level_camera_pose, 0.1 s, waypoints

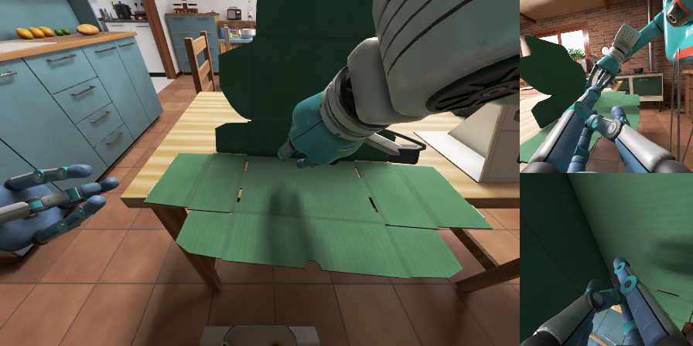R 64 168 236, -15 78 61, -91 13 -39, 0, tips 0 20 111, 21 0 132, 0 24 131, -18 0 131. L -205 150 132, 93 -32 16, -7 -61 -79, 0, tips 0 -20 113, 18 0 131, 0 -25 131, -18 0 131. Base. Head 0 43. Camera 1012, 0 68 73, 100 0 0
R516542309485578561409513461000t500500500i500500500m500500500r500500500 L449538283593468516493439421000t500500500i500500500m500500500r500500500 B500500500 E500500

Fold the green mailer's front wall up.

R517543310487588546403498477000t500502499m500497499 L456550265590460519502460408000t500497497m500502500
